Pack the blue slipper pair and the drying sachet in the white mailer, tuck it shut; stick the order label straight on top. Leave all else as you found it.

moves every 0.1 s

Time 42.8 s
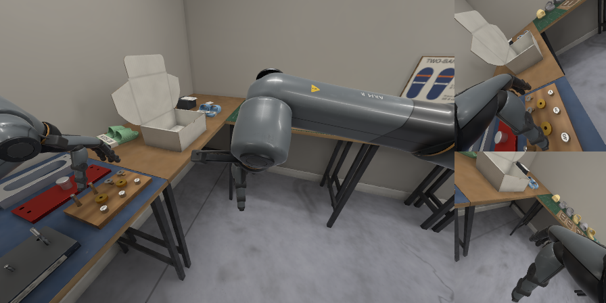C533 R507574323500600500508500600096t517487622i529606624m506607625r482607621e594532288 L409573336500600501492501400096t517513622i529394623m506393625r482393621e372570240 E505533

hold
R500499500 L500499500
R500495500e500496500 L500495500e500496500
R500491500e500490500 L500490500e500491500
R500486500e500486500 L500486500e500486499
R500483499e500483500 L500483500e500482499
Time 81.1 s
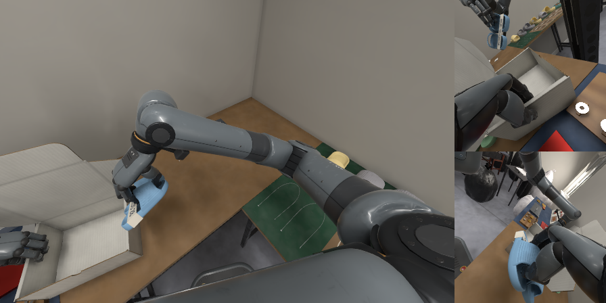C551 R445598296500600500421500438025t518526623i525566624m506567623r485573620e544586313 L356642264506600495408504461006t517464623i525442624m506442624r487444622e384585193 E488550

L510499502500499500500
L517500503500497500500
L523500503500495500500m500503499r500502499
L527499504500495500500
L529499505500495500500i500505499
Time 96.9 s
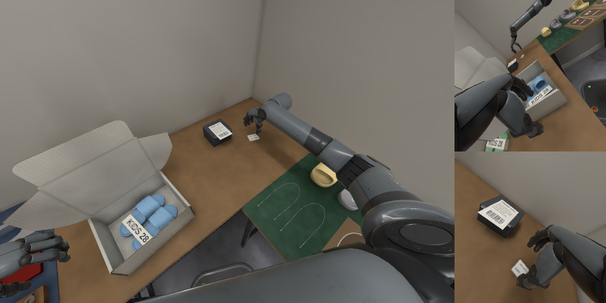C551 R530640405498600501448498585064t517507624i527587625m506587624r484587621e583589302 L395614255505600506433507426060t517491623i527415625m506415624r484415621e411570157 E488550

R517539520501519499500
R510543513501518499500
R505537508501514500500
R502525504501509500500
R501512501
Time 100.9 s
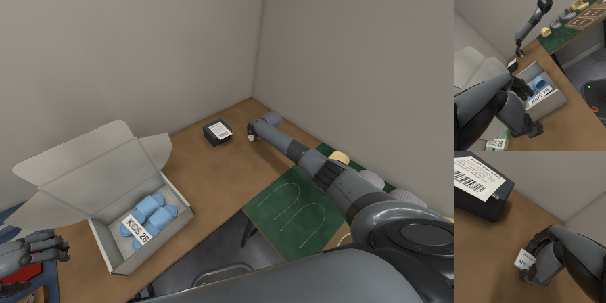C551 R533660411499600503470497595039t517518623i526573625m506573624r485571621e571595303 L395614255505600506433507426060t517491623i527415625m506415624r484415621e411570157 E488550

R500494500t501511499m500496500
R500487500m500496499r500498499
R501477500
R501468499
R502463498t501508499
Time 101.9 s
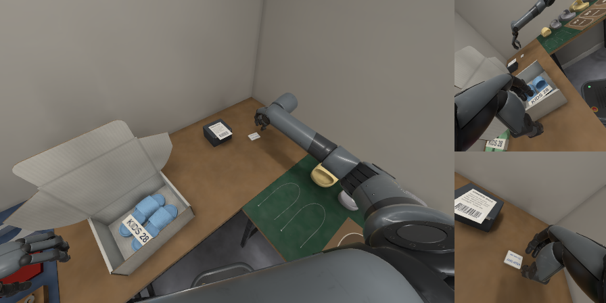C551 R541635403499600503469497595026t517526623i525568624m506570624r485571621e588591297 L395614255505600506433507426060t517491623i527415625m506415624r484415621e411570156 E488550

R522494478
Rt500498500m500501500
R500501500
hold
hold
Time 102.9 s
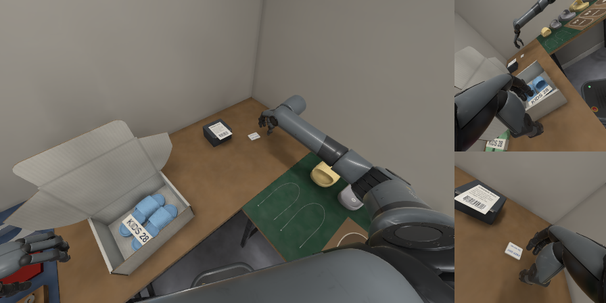C551 R544638401499600502464498593049t516514624i527580625m506580625r484580621e590591295 L395614255505600506433507426060t517491623i527415625m506415624r484415621e411570157 E488550

R485527525500492500500
R486528524500493500500r500501500
R490528518500495500500
R494526510501497500500
R497520504
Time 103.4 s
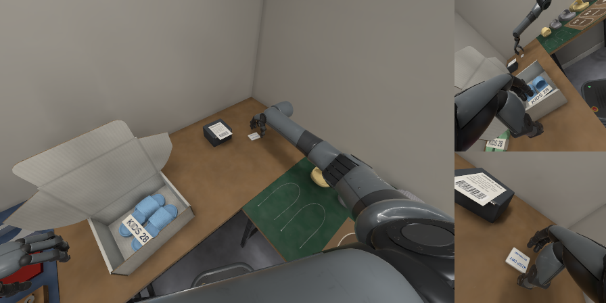C551 R538652411499600501455498589060t516508624i527585625m506585624r484585621e575591305 L395614255505600506433507426060t517491623i527415625m506415624r484415621e411570156 E488550

R499513501
hold
hold
R500500500
hold
hold
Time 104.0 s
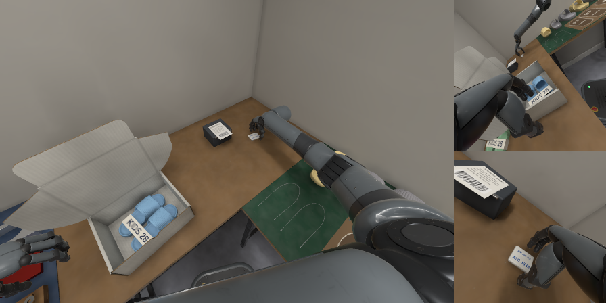C551 R538656412499600502455498589060t516508624i527585625m506585624r484585621e573592305 L395614255505600506433507426060t517491623i527415625m506415624r484415621e411570157 E488550

R501503501500499500500
R501506501
R500508501500499500500
R500509501
R500507500
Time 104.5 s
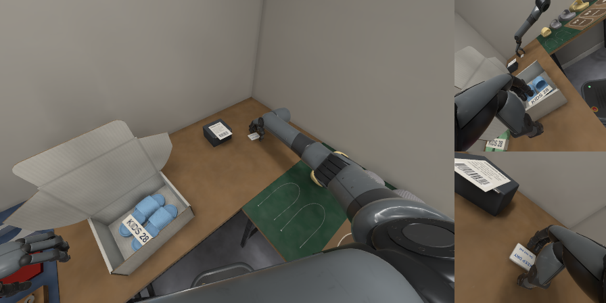C551 R538659412499600502453498588060t516508624i527585625m506585624r484585621e571592306 L395614255505600506433507426060t517491623i527415625m506415624r484415621e411570156 E488550

R500505500
hold
hold
hold
Rt500506500i500495500m500494500r501494500
Rt500512500i499490500m500489500r501489500
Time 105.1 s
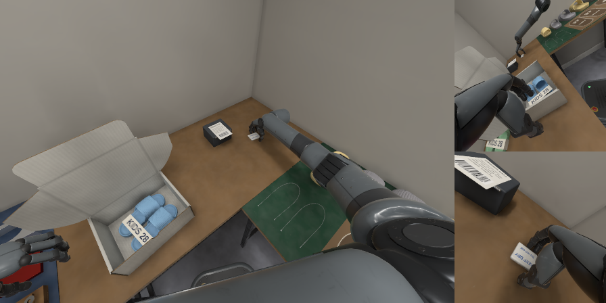C551 R538660412499600502453498588055t516511624i527582625m506582625r484582621e570592306 L395614255505600506433507426060t517491623i527415625m506415624r484415621e411570157 E488550

Rt500512500i499489500m500488500r501489500
Rt501502500i500499500m500499500r500495500
Rt501505499i500498499m500500499r500497500
Rt501510498i500496499m500499499
Ri500494499m500497499r500498500
Rt500509499i500494499m500496500r500498500
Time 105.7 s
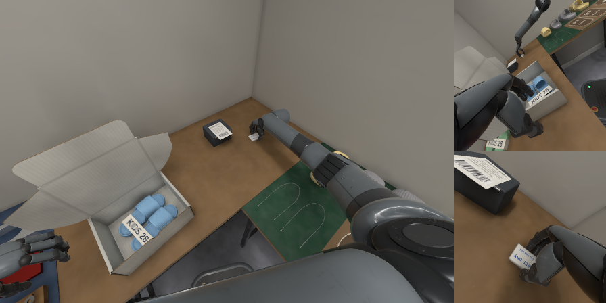C551 R538660412499600502453498588040t517520623i526577625m506577624r485573621e570592306 L395614255505600506433507426060t517491623i527415625m506415624r484415621e411570157 E488550

Rt501508499i499493499r500498500
Rm500496499
Rt501509499m500496499r500498500
hold
R500498500
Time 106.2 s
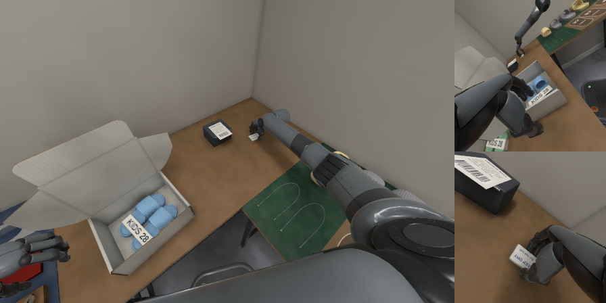C551 R538660412499600502453498588038t517521623i526575624m506575624r485570621e570592306 L395614255505600506433507426060t517491623i527415625m506415624r484415621e411570157 E488550

R500496500
R500494500i499493500m500496500r500499500
R500491499
R500487499
R500483500
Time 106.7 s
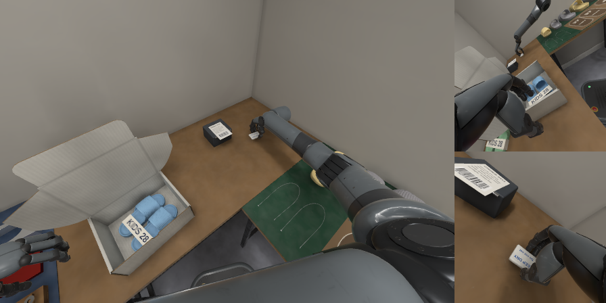C551 R538656412499600502453498588037t516521623i526574625m506574625r485569621e573592305 L395614255505600506433507426060t517491623i527415625m506415624r484415621e411570156 E488550

R500480500
R501481500t501508499i500495499
R500486500t501507499i500496499
R500492500m500497499
Rt501507499
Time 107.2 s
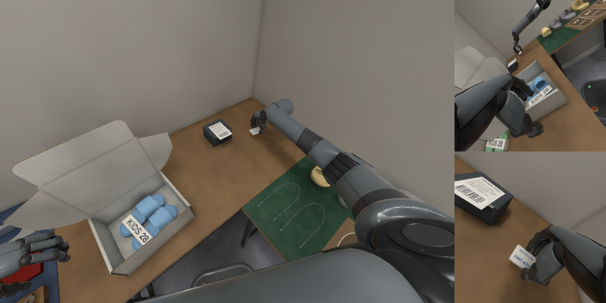C551 R538648412499600502453498588037t516520623i526574625m506574625r485568621e576590305 L395614255505600506433507426060t517491623i527415625m506415624r484415621e411570157 E488550

R500499500
Rt501508499i500495499
hold
R500496500
R500490500t502509498
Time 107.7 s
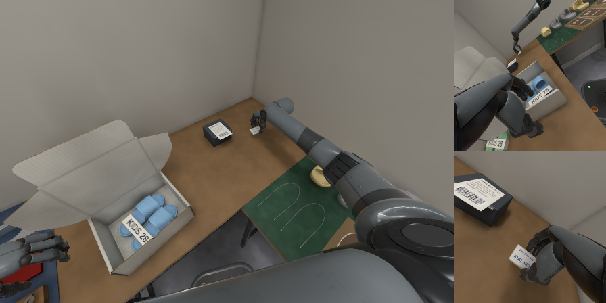C551 R538646412499600502453498588037t517520624i526574625m506574624r485568621e576590305 L395614255505600506433507426060t517491623i527415625m506415624r484415621e411570156 E488550

R497482496500499500500
R490475490500497500500
R482473481500495500500t501510499i500494499
R473476472499492500500
R467479466499490500500e514500491
